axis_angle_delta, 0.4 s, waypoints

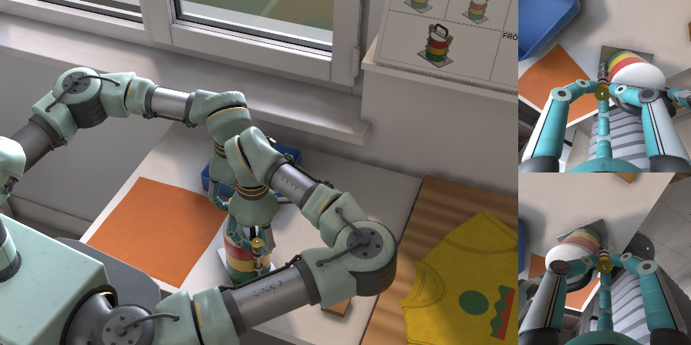R 418 -200 158, 0 0 -100, -100 -4 0, 21, tips 0 -19 147, 16 9 147, -15 11 147. L 490 -106 157, 0 0 -100, 3 -100 0, 18, tips 0 15 145, 18 -9 147, -13 -9 146. Base. Camera -309 -677 1205, 60 38 -70, 50 -86 -4

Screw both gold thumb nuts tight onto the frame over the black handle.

right position: 0.1 0.0 0.0; rotation: 0.00 0.00 -1.00 35.3; gripper: 0.4; thumb: 0.0 1.6 -0.9; index: -2.2 -1.0 -1.3; middle: 1.7 -1.5 -1.3
left position: 0.1 0.0 0.1; rotation: 0.26 -0.23 0.94 0.1; gripper: 0.3; thumb: 0.0 -1.5 -0.8; index: -2.6 1.4 -1.6; middle: 2.6 0.8 -1.6
base: 0.0 0.0 0.0
